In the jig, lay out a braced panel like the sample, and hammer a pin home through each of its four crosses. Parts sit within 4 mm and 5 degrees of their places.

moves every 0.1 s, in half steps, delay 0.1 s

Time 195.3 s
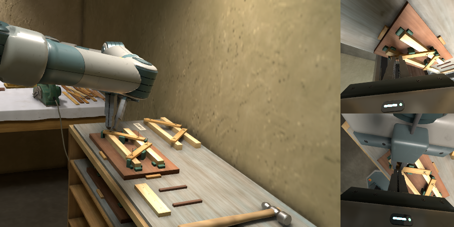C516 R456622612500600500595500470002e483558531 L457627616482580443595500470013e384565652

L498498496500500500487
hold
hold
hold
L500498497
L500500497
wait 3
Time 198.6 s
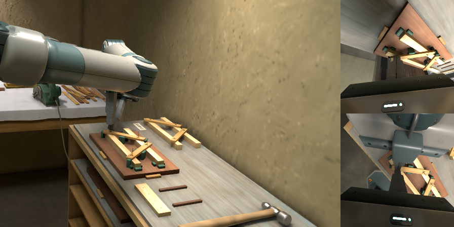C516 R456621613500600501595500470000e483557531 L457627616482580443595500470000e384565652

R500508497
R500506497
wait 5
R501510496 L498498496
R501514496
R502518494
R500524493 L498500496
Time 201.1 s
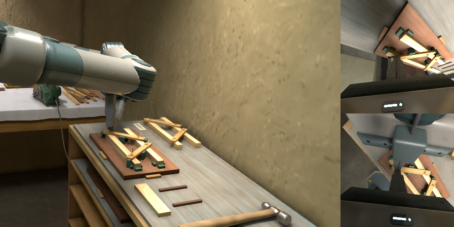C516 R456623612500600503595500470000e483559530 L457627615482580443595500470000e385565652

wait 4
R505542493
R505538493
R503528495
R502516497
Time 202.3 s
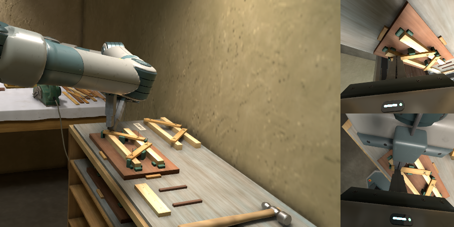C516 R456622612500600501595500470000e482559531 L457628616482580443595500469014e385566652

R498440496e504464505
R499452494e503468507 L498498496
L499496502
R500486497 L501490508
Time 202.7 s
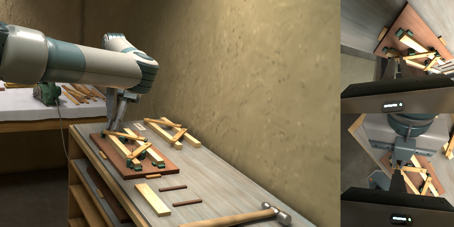C516 R456614613500600501595500470000e483554531 L457628615482580443595500469016e384565652

L506482516
L508476523
L507476522
L506480516
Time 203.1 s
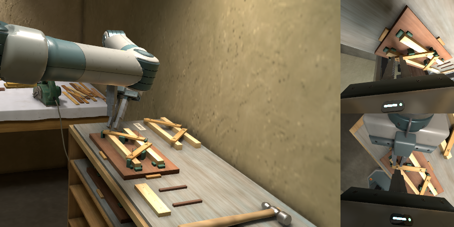C516 R456613613500600501595500470000e483552531 L458626618482580443595500470016e385564652

L501488508
hold
hold
hold
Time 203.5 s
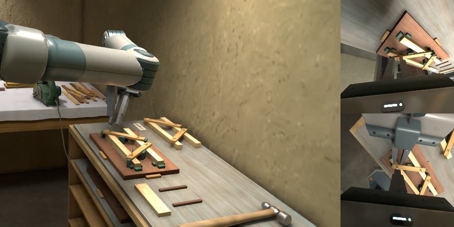C516 R456613613500600501595500470000e483552531 L458624620482580443595500470016e386563652

hold
R507500490500496500540 L500488503
R517500480500490500540 L503476507
R538502461500480500540 L502450511503498500500
R557502445500468500540 L500428514508496499540e499458512
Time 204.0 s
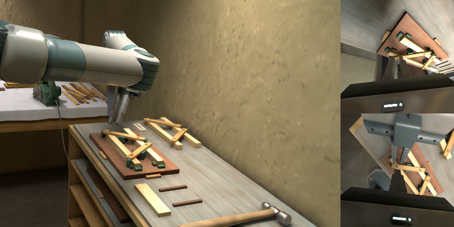C516 R457613612500600501596500472000e484552531 L459622621482580443595500470016e386562652

R574504430500458500540 L496420537520492497540e486444520
R584504420500452500534 L495420563531488495540e479436522
R590504415500450500500 L494428587539486493514e472434522
R593504414500450500500 L495430600542484493500
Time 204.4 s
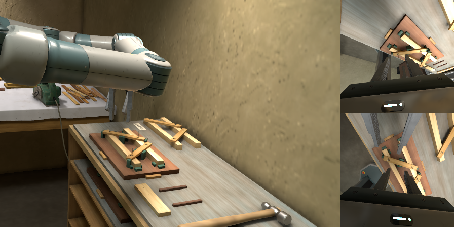C516 R468614602500600501600500491050e493553521 L459611627485585449596501473056e383555655

R593504414500450500500 L496434605543482491500
R593504414500448500500 L496434605543482491500
R593504411500448500500 L495432607545482493500
R593504411498448499500 L493432606545484493500
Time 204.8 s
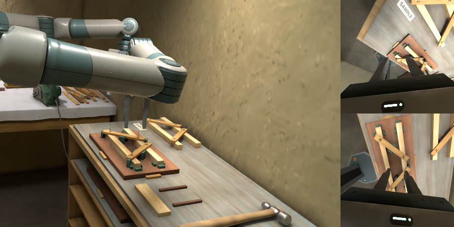C516 R483614589500600501598500519050e503553506 L458601643493595469598502483060e378545659

R593506411498448499500e541490409 L495436600542484493500
R592506413500448500500 L495442590538486495500
R593506414500448500500 L497454569530488497500
R594504413500448500500 L497466549521492498500
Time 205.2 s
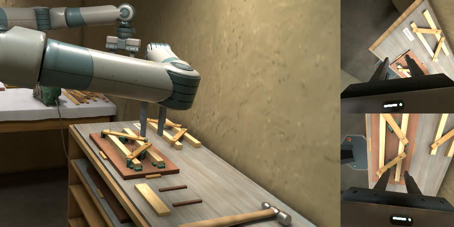C516 R498616576500600501588500547050e510552491 L457591660498600491600501492060e374537660

R594504413498448499500 L499480526
R594504413500448500500 L497488510507498497500
R593504414500448500500
R592506413501448498500
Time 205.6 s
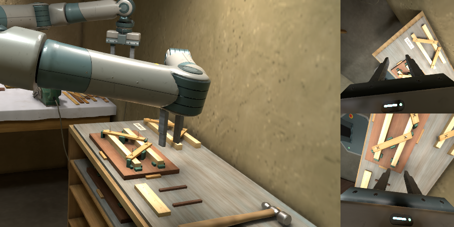C516 R513617562499600501572500570050e514551477 L457587666500600500600500495060e373535660

R592506413501448498500e511492429 L500498497500500500500
R593506411500448497500e509488433
R594504413498448499500
R593504414500448500500
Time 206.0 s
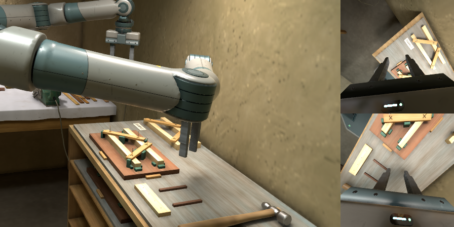C516 R528618549499600501549500587050e517550464 L457587666500600500600500495060e373535660

R593504414500448500500 L498498496
R593504414501448498500
R592504413501448498500
R593504414501448498500
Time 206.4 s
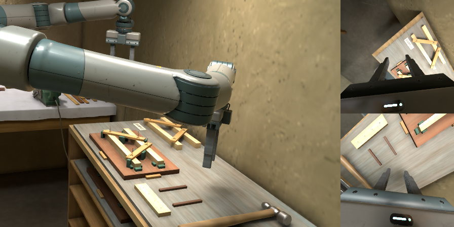C516 R543619536499600500522500598050e517548454 L457587666500600500600500495060e373535660

R594506413500448497500
R593506414500448497500e500492476
R592506413498448499500e500490483
R592504413500448500500
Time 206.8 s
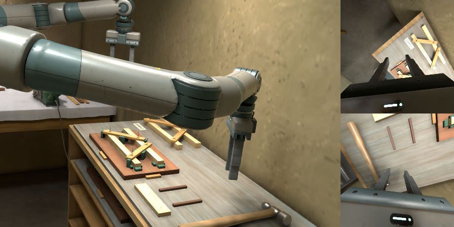C516 R558620522499600500494499600050e517548447 L457587666500600500600500495060e373535660

R592506413500448500500
R589514416501450498500
R570534432500460497500
R549552452500470497500
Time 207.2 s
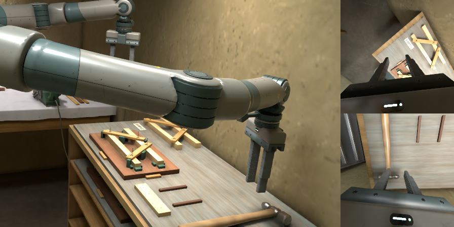C516 R573621509499600500466499594050e517547444 L457587666500600500600500495060e373535660

R526554474
R511544488
R503526495
R500512497
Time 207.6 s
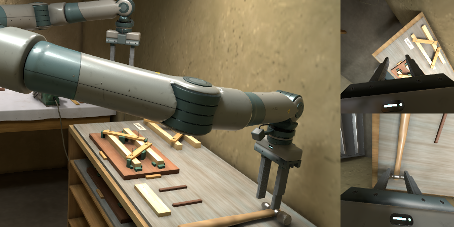C516 R579629503499600500454499589050e516551446 L457587666500600500600500495060e373535660

hold
hold
hold
hold
hold
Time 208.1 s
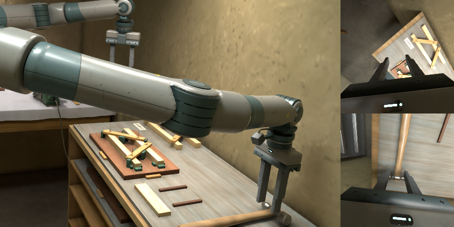C516 R580631503500600500454500589050e516552446 L457587666500600500600500495060e373535660

hold
hold
R494498501 L497498500
hold
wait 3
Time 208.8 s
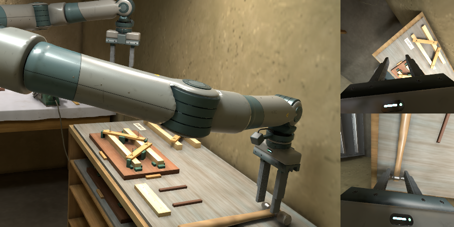C516 R579631503500600500454500589050e516552446 L457587666500600500600500495060e373535660

R497502500
R496506502500502500500
R496518502
R496526502
R497534500500502500500
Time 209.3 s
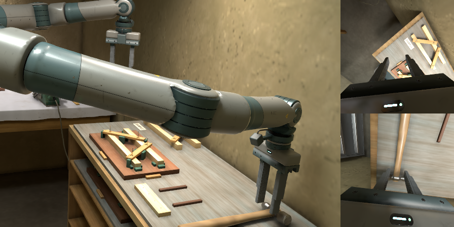C516 R579632503500600500454500589050e516552446 L457587666500600500600500495060e373535660

R497534500
R498528499
R498520499
R498512499
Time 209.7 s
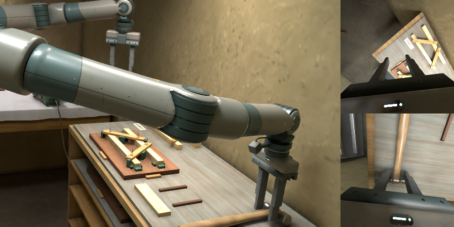C516 R579638504499600500455500589050e516555448 L457587666500600500600500495060e373535660

hold
hold
hold
hold
R500496500500500500490
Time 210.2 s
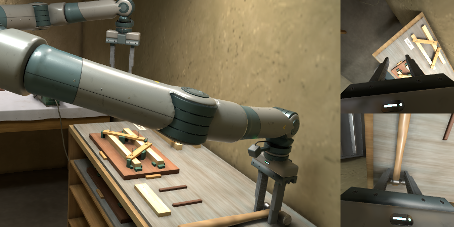C516 R579640504500600500455500589050e516556448 L457587666500600500600500495060e373535660

R503496500500500500460
R503496500500500500460
R501498498500500500460
hold
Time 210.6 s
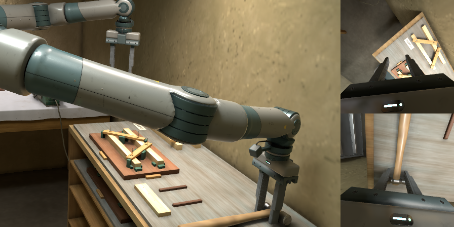C516 R580640504499600500455500589050e516556449 L457587666500600500600500495060e373535660

R498498499
R498498499501500498460
hold
hold
